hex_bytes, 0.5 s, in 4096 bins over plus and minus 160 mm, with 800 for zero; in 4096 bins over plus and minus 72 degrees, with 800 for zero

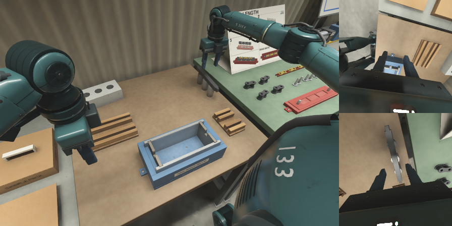R 196 427 722, 0 100 0, 94 0 35, 54. L -174 342 210, -1 100 -1, -44 0 90, 44. Base. Camera 572, 1 72 69, 100 -2 0

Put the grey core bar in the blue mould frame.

80E7F0A868027FD81082A80080080080080080099F800800800
